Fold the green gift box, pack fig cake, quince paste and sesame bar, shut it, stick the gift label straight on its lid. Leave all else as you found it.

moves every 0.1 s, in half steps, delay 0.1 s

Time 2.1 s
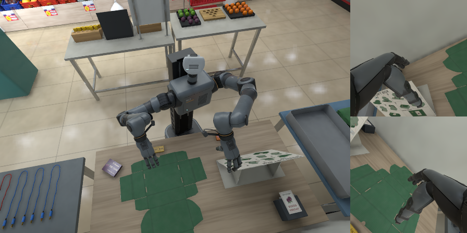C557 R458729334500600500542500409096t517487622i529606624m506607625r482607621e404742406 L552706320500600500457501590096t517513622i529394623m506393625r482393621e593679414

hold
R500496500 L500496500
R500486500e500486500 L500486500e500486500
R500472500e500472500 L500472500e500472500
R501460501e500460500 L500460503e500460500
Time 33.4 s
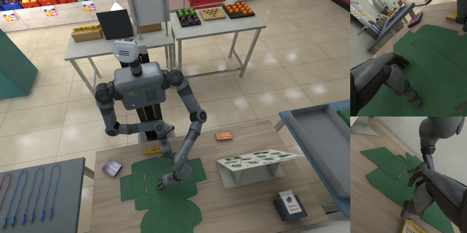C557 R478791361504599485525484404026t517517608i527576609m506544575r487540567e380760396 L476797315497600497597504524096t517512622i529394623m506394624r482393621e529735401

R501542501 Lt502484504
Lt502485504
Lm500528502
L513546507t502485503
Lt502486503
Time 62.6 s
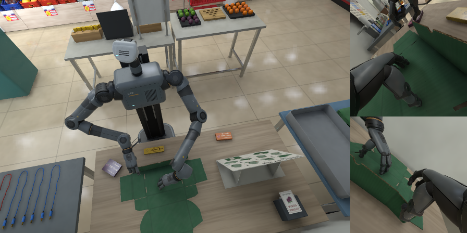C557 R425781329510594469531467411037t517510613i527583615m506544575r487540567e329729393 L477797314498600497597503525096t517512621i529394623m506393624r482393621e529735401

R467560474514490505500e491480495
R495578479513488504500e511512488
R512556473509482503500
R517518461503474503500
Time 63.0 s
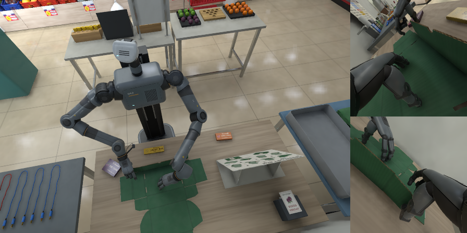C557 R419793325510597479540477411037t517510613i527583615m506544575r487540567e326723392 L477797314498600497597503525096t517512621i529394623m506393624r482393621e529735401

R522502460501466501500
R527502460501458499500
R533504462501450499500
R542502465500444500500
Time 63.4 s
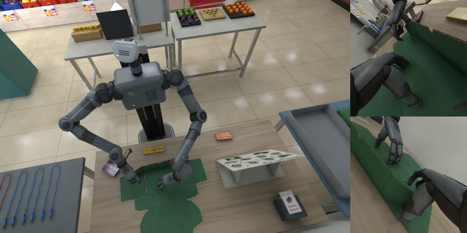C557 R424793318515597483563477426037t517509613i527583615m506544575r487540567e328719384 L477797314498600497597503525096t517512621i529394623m506393624r482393621e529735401

R549502472500440500500t500501501
R553502479501438499500
R556502487503440500500
R556500493500444500500t500502500
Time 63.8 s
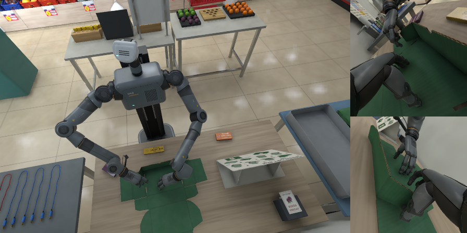C557 R435793314521597490589477461038t517509614i527583615m506544575r487540567e336709368 L477797314498600497597503525096t517512621i529394623m506393624r482393621e529735401

R555494503500448497500
R554488516501450493500e556474456 Lm500512503
R547484529503452489500e540490472 L507544507m500512504
R543484539503454489500i500499500e533494479
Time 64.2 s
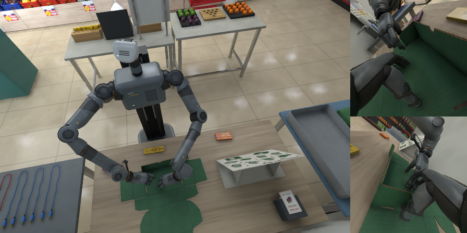C557 R446790318527596498596473497037t517510614i527583615m506544575r487540567e349699354 L477797314498600497597503525096t517512621i529394623m506393624r482393621e529735401

R538490542501466496500t501504500i500496500m500500499r500500499e532488481
R531500543502478504500t501508500i500492499m500500497r500500497e525484485
R525508540500490508500t501515498i499486497 Lm500512503
R519512538499498510500t501515497i499486496m500500497r500500497
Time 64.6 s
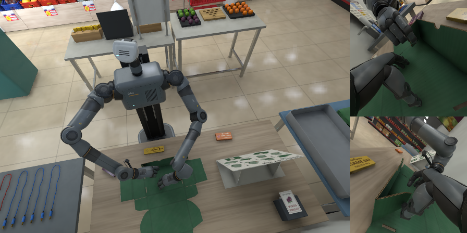C557 R453788328528596505594472519029t517515614i527576614m506544573r487540565e356696350 L477797314497600497597503525096t517512621i529394623m506393625r482393621e529735401

R513516532500500508500t501517495i499486494m500500497r500500497 Lm500512502
R509516525502500507500t500494496i501507497m500500503r500500503
R505512513t499485496i501514499
Rt499482496
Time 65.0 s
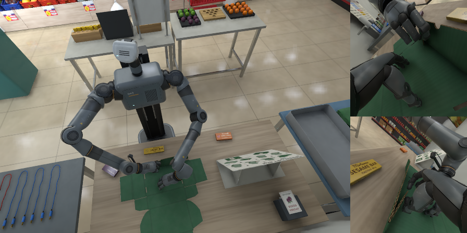C557 R455790335522597504595477519016t517524609i526569609m506544573r487540565e357695349 L477797314498600497597503525096t517512621i529394623m506393625r482393621e529735401

R503504494500500500500t500488497
Rt501493498
Rt501495497
L509544508
R498502484501500499500t500495500i500503503
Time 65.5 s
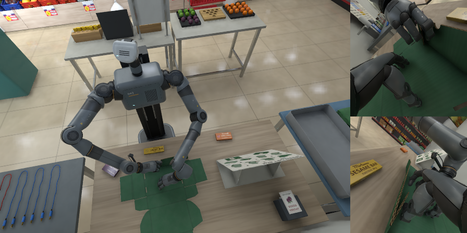C557 R455790336522597504595477520033t517511609i527578609m506544575r487540567e357695349 L477797314498600497597503524096t517512621i529394623m506393625r482393621e529735401

R491492458503500494500
R480486434503504489500t500495502i500504505
R467496424503516489500t501499502
R457512426501530496500t500503503i500501502
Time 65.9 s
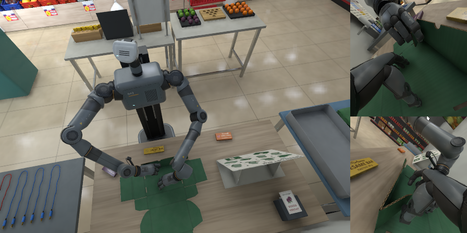C557 R453788329527596505595473518039t517507610i527582613m506544575r487540567e356696350 L477797314498600497597503525096t517512621i529394623m506393625r482393621e529735401

R449526438502544507500
R448526439498542514500t500510496i500495494
R450508428488516510500t500507495
R453490413479490505500t500505496i500495495
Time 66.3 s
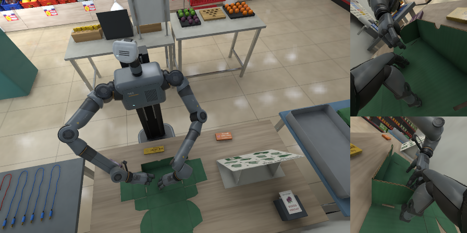C557 R443791315524597497597476493034t517511611i527581613m506544575r487540567e349698354 L477797314498600497597503525096t517512621i529394623m506393625r482393621e530735401

R448486412475480503500t500503500i500497500
R447492416475478503500t500501500i500499500
R447502414476478502500 Lt501495501
R463520417479480502500i500500499
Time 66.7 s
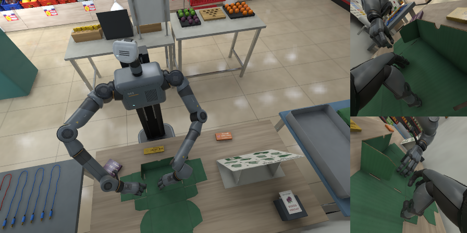C557 R431788297523596482597478507026t517517608i527576610m506544575r487540567e350696353 L477797314498600497597503525096t517512621i529394623m506393625r482393621e530735401

R490554432484486502500
R509570453490490502500
R508554477
R504530490
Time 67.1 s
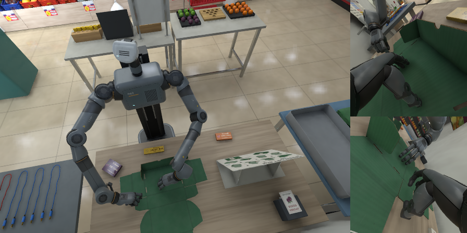C557 R427797283525593474596480522026t517517608i527576609m506544575r487540567e360707351 L477797314498600497597503525096t517512621i529394623m506393625r482393621e530735401

R500518494
R498514496
L507544507m500512502
hold
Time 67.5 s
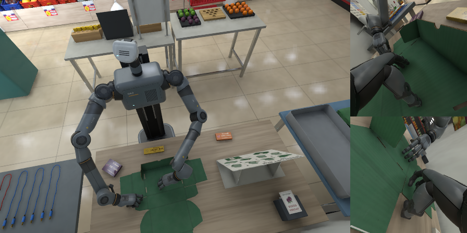C557 R427800282525593473596481522025t517518607i527576609m506544575r487540567e362710351 L477797314498600497597503525096t517512621i529394623m506393625r482393621e529735401

R501510496t500498500
hold
Rt501498501 Lm500512503
hold
Rt501498501
R501510496
R510510498
R518508501t501498501
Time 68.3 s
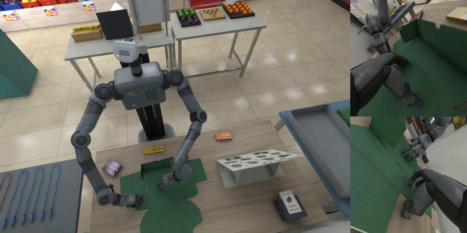C557 R427800282525593473596481522026t517517607i527576609m506544575r487540567e362710351 L477797314498600497597502525096t517512621i529394623m506393624r482393621e529735401

R523508502
R521510501 L509544508m500513504
R517510500
R513510498
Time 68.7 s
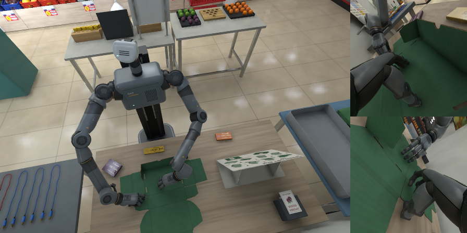C557 R431800283524593473596481522028t517516608i527576609m506544575r487540567e362710350 L477797314498600497597503525096t517512621i529394623m506393624r482393621e529735401

hold
R507510498 Lt502495501
Rt500501500
hold
Rt500502500
hold
Rt501502500
R510510498 Lm500513502
R511508500t501502500
R511504500
